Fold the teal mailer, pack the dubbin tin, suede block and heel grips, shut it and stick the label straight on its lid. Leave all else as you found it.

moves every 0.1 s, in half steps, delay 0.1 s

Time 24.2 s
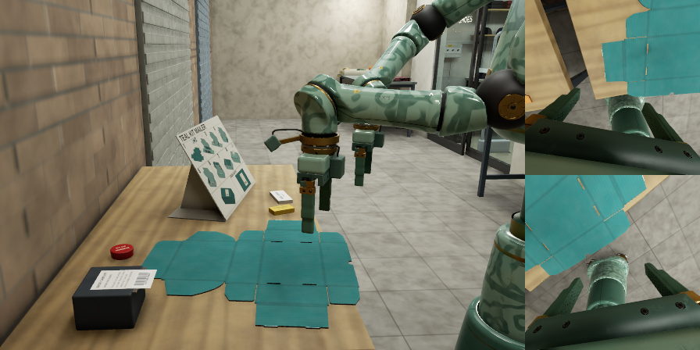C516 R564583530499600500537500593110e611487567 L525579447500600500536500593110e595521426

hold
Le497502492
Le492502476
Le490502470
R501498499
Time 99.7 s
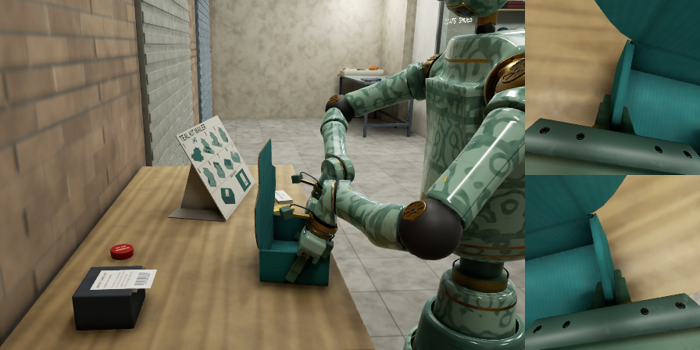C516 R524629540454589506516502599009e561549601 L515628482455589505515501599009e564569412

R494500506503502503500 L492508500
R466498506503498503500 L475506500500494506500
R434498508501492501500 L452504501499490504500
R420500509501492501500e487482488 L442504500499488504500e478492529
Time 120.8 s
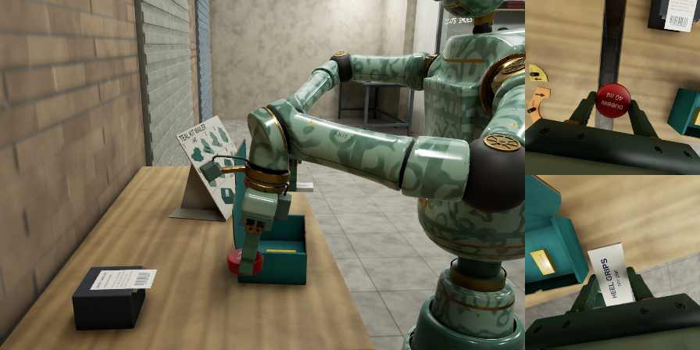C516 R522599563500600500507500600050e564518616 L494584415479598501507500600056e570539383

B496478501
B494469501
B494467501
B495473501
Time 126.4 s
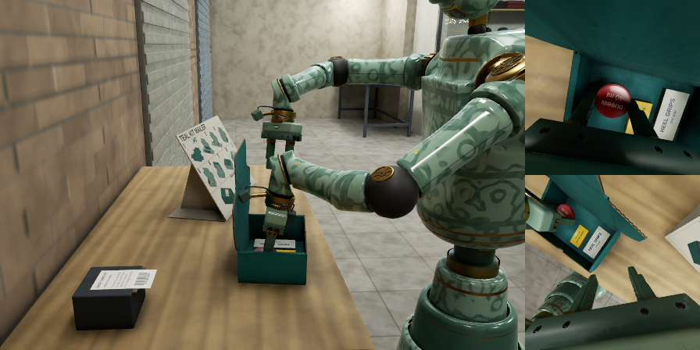C516 R511583556490597478425507566054e561522623 L502624497479598500507501600056e557563439

R468462527492446511500 L501522496
R451472508490446510500
R439480491490446510500 L500502497
R432486481493454510500 L499500499500498500500
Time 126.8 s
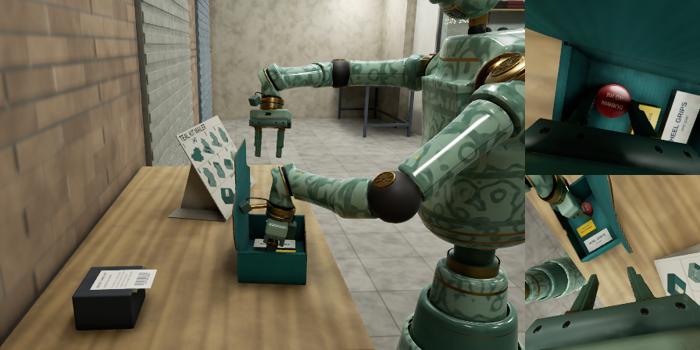C516 R503576561493594468405503530051e563523626 L502629497479598501508501600056e559566440

R432486479494464509500 L500500500500498500510
R459492485497480506500 L501498499500500500507
R487498493
hold
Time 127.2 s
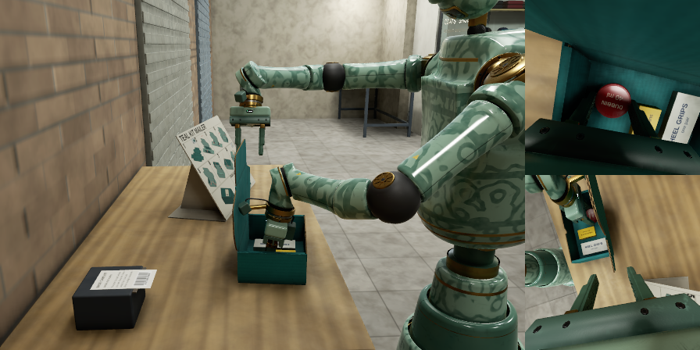C516 R491574558497593464400500508051e556525614 L502629497479598501507501600056e559566441

L501498501
hold
R500498500 L500492500
L500452500
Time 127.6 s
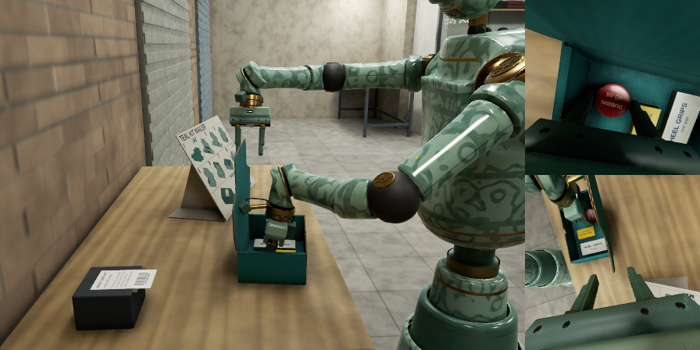C516 R491574558496593464400499508051e556525614 L502628497479598501507501600063e558566440

L501412499
L503394500
L504392499500502500500
L507396498500514500500
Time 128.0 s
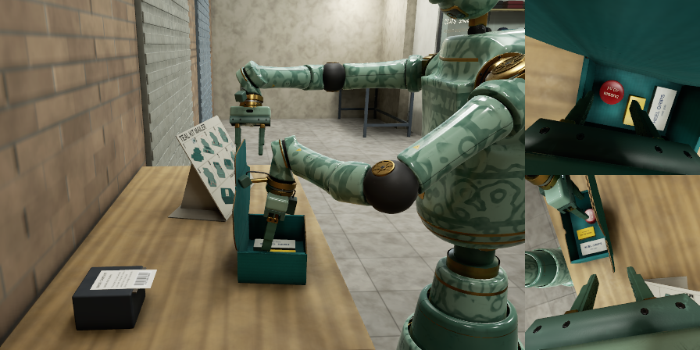C516 R491574558496593464400499508051e556525614 L503610497478598501507501600063e556560437

L510404498500526500500
L514412500501540501500
L516416498504552501500
L517418497504558501500
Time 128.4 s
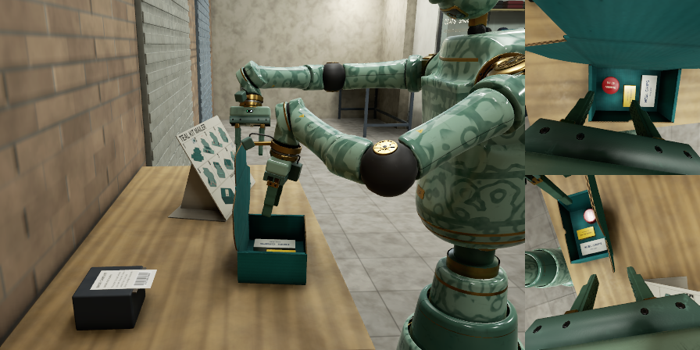C516 R491574558496593464400499508051e556525614 L505590497478597507530500595063e553550432

L516418498503558503500
L516418498503558503500
L516418498504560501497
L514420497504558501500
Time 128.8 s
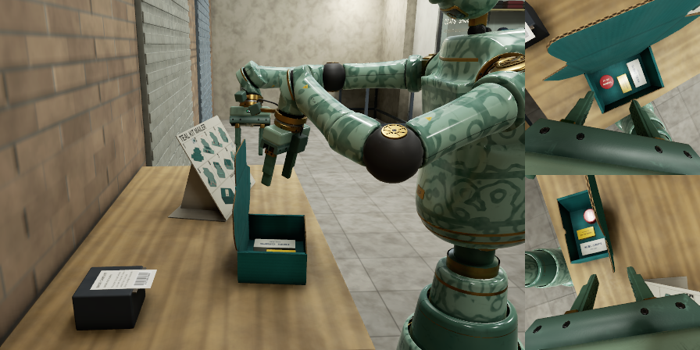C516 R491574558496593464400499508051e556525614 L508572496481596519568499573062e552543426

L511420500504558501500e493470499
L494426503504558501500e486474514
L470436510504558504500
L447460518504558504500
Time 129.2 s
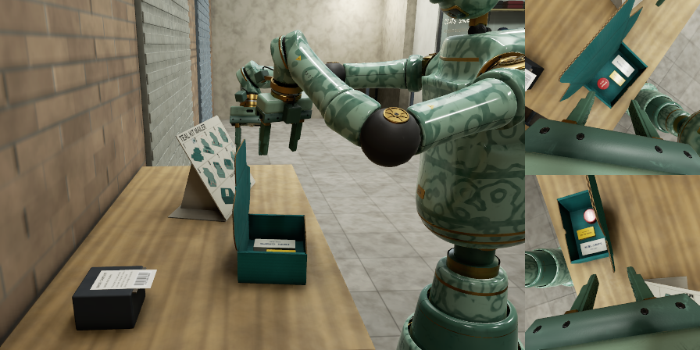C516 R491574558496593464400499508051e556525614 L507554497491595530595499532060e549535428

L430482521503556503500
L418494524503546503500
L421498524503536503500
L452502515501520504500
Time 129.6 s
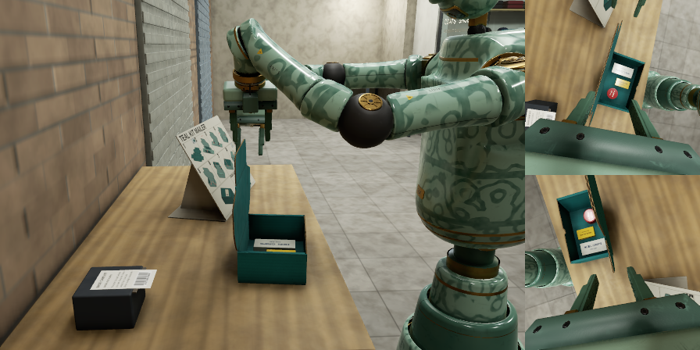C516 R491574558496593464400499508051e556525614 L492552501502594533600499498060e544532441

hold
hold
hold
R500524492 L499522501
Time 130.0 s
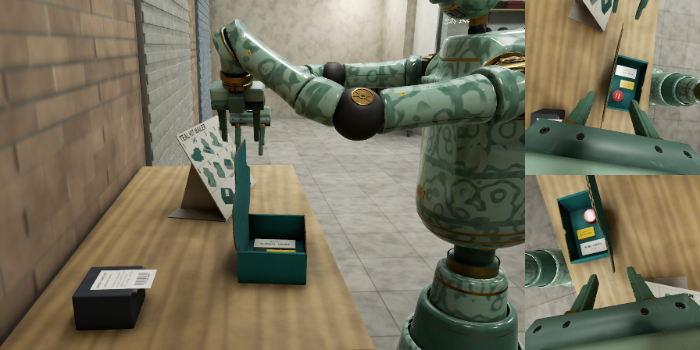C516 R491573558496593464400499508051e556525614 L488552502502594533600501492060e542530448

R498548482500498500500 L499544501500498500500e506536503
R497558477 L500552500e507542504
R497552477500498500460 L500548500500498500460
R500530489500500500460 L501528501500498500460
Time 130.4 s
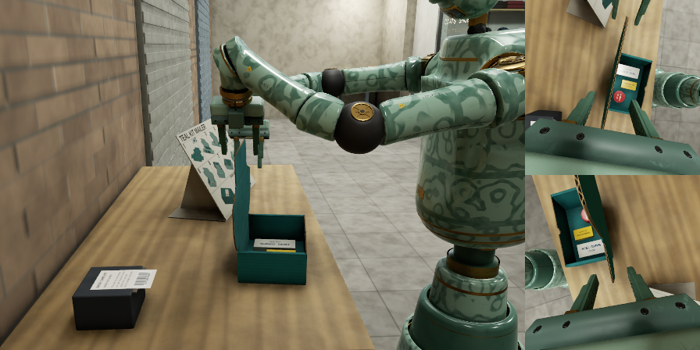C516 R490584554497593464400499507051e555530611 L488561502502594533600500493060e543536449

R501508496500500500460 L501508501499500501460
L501500499499500501469
hold
hold
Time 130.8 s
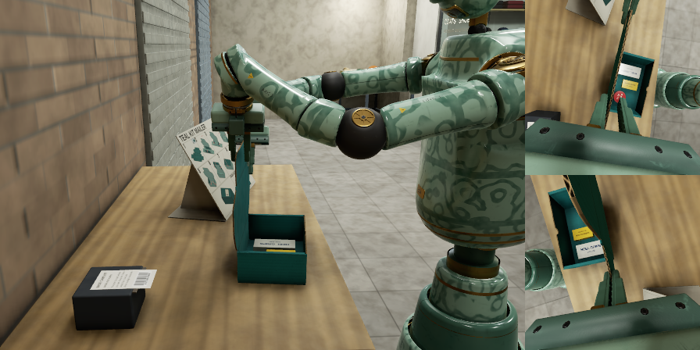C516 R490586553497593464400500507002e555532609 L488564502501594533600501494005e544539449

L501500501501500504500
R499500501499502499500 L507500501502502521500
R497500500500500497500 L511502500504502540500
R494500500500500494500 L516506498505500555500
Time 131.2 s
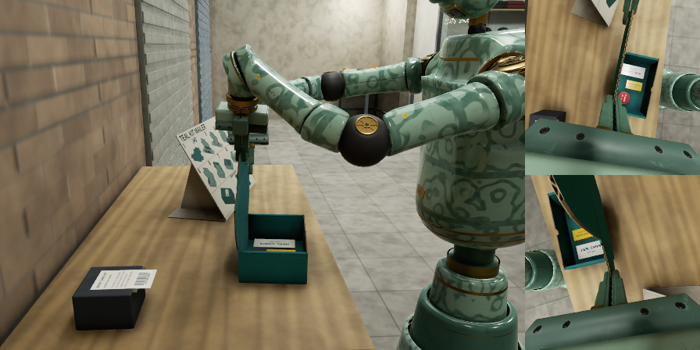C516 R490586553498593463400501507002e555532608 L488564502490594533599512494002e545541446

R494500500498502493500 L517510500505502561500
R494500500498502493500 L517514500505502564500e563596463
R494500500500502492500 L514516500507502565500
R494500500500500492500 L511520500505502564500
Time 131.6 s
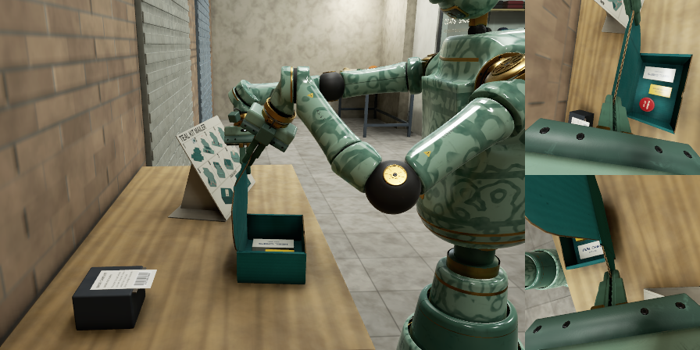C516 R489586553502593463400505507002e553532605 L492565502448578536582557496002e556560436

R496500501500500492500 L510522501505502564500
R496500501500502492500 L508524500505502564500
R494500500500500492500 L504526499505500564500
R496500499500500492500 L500526497507500565500
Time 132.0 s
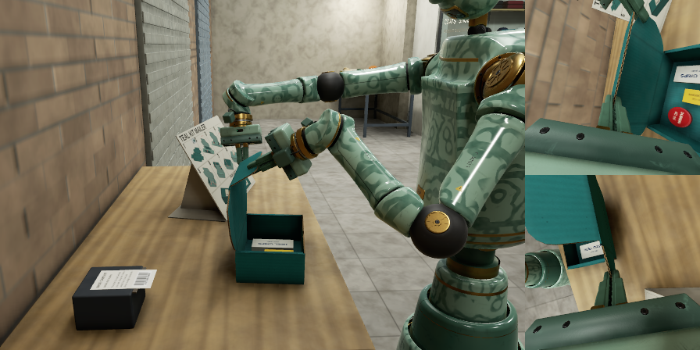C516 R487586553507592462401510507002e552532600 L493570502418542539545589498002e575577429

R496500499500500492500 L499526499505500566500
R497500500501500493500 L499524499504500562500
R497500500501500493500 L497520500505500552500
L499514501504500537500
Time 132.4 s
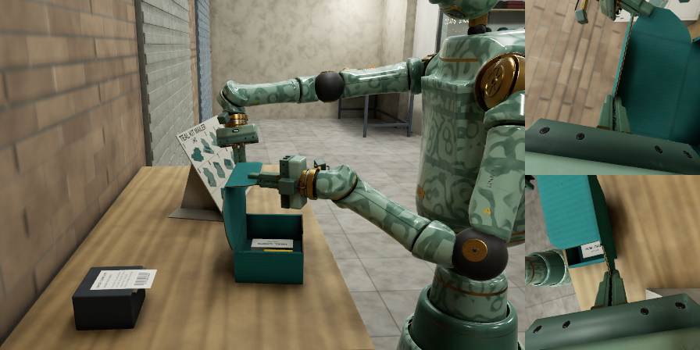C516 R486586553512592463401515507002e550531589 L492576502409495541495600501002e599592435

hold
R504498501 L504490501503498486500
R507498498499502501500 L506480500499500460500
R510500498499500504500 L503476497499502446500
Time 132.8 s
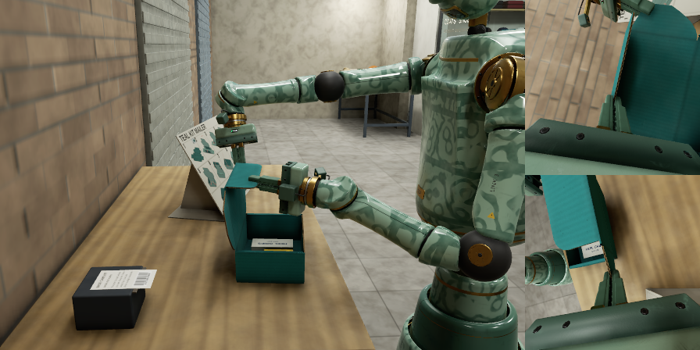C516 R486586553512592463401515507002e550530589 L493576502408499539499600501002e600592437

R510500501501500504500 L503474500499502441540
R507498501503500503500 L504480501498500456540
L504490501498500482531
R503500500
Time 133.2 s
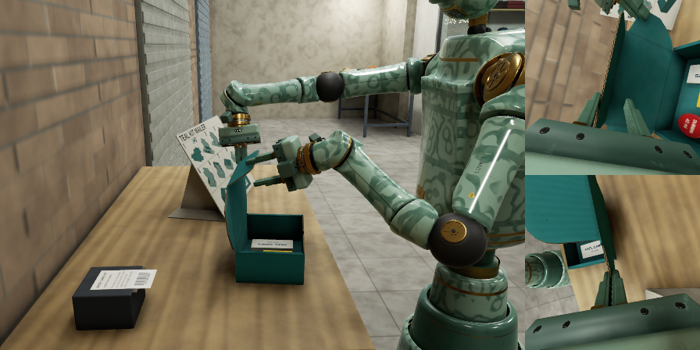C516 R487586553508592462401511507002e551531597 L494571502414533540535594498050e582580426

hold
R506500500501500501500 L517488486501500493500
R508500500503500506500e506494528 L545470465501500479500
R511498500503498508500 L554464447498500462500e482448444
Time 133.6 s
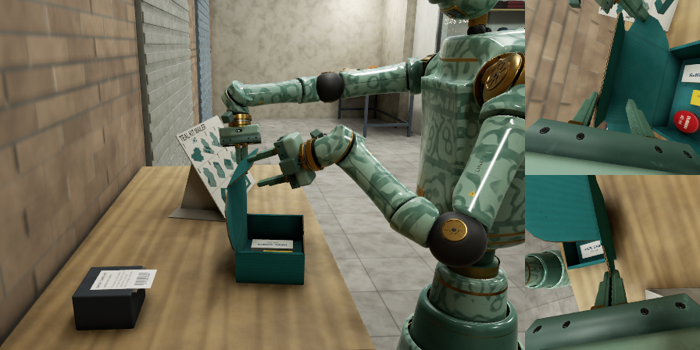C516 R487586553506592462401510508002e552532598 L497570500416537540540592498050e581579425

R511498500502498510500 L544470437496502446500
R511500500502500510500 L518482429496502438500
R511500500502500510500 L492496422495500436500
R508500500502500507500 L477504417496500435500
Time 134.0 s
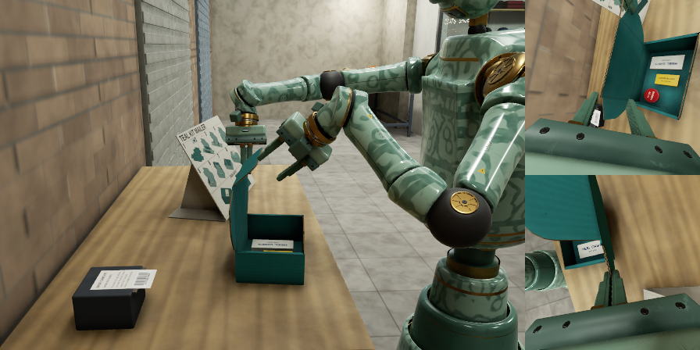C516 R490586553499593463400502507002e554531606 L503565485437567539572570496050e575565413

L472506417496502435500
L463516434496502435500
L453532463497500436500
L446546493496500446500
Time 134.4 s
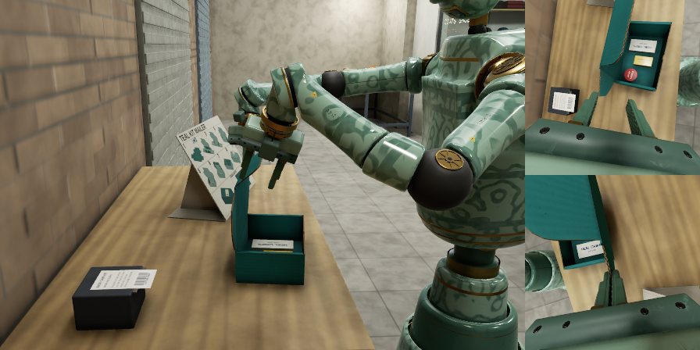C516 R490586553497593463400499507002e555531609 L496568470477590537596527494050e565549411

L444558515496500460500
L459566528498500476500
L485570530497498492460
L499556521497498500460
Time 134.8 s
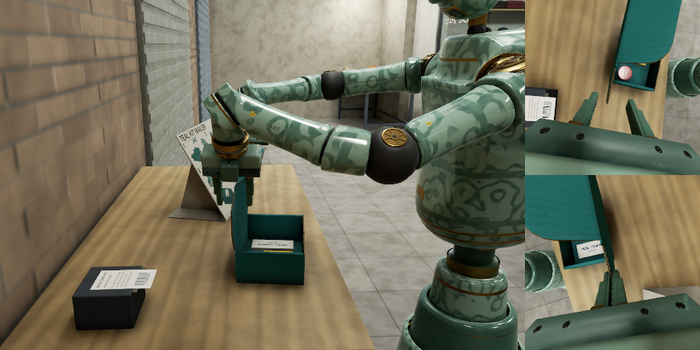C516 R490586553497593463400500507002e555531609 L486583474503594535600500493043e551546431

L502524510500500503460
L500504503500500503488
L501502501
hold
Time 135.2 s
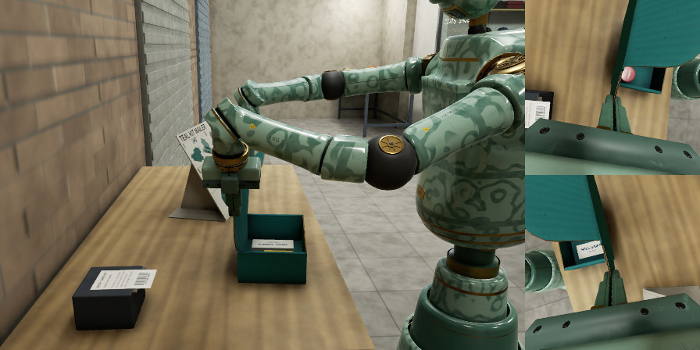C516 R490586553497593463400499507002e555531609 L486586475501594535600501493002e552547431

hold
R513500498503526500500 L511502503500472500500
R521500495503554500500 L521502504500444500500e532526458
R528500491501566499500 L527502507500434500500
R527500490501572499500 L527502509499428499500
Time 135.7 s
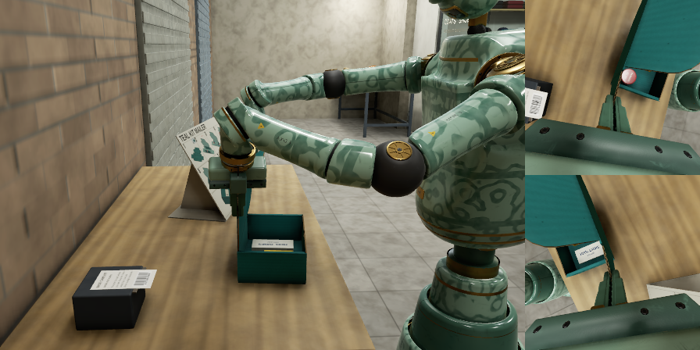C516 R492586552489593465404499527002e557530614 L488586475494594535599501514002e555550426

R524500484501572499500 L527502515499426499500
R522500483500572497500 L526502517499426499500
R519500480500572497500 L523502519499428499500
R517498477501572499500 L520502519499430499500
